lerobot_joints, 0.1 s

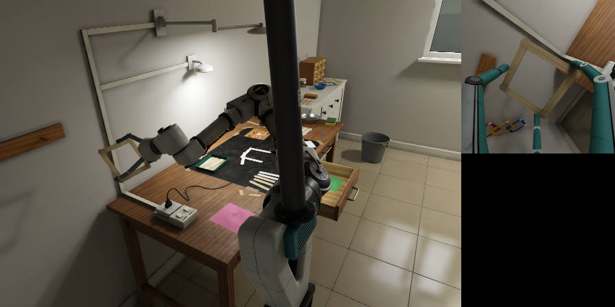R joints 128 41 -117 128 42 -73 -78, 712 -101 1094, 87 -2 -50, -50 2 -87, 155, tips 0 -78 201, 76 40 200, -77 41 200. Torso joints 255. Base. Camera -169 504 1612, 51 -73 -45, -83 -55 -4
{"j1.pos": 128.2, "j2.pos": 40.9, "j3.pos": -117.5, "j4.pos": 128.1, "j5.pos": 41.5, "j6.pos": -72.9, "j7.pos": -77.7, "grip.pos": 89, "thumb_x.pos": 0.0, "thumb_y.pos": -78.4, "thumb_z.pos": 201.4, "index_x.pos": 76.4, "index_y.pos": 39.8, "index_z.pos": 199.6, "middle_x.pos": -77.2, "middle_y.pos": 40.6, "middle_z.pos": 199.8, "t1.pos": 255.0, "forward.pos": 0.0, "left.pos": 0.0, "turn_left.pos": 0.0}

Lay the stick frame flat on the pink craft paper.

{"j1.pos": 132.4, "j2.pos": 48.5, "j3.pos": -116.4, "j4.pos": 133.5, "j5.pos": 55.7, "j6.pos": -72.9, "j7.pos": -85.2, "grip.pos": 80, "thumb_x.pos": 0.0, "thumb_y.pos": -78.7, "thumb_z.pos": 201.1, "index_x.pos": 64.6, "index_y.pos": 37.3, "index_z.pos": 202.2, "middle_x.pos": -65.7, "middle_y.pos": 37.7, "middle_z.pos": 202.4, "t1.pos": 255.0, "forward.pos": 0.0, "left.pos": 0.0, "turn_left.pos": 0.0}
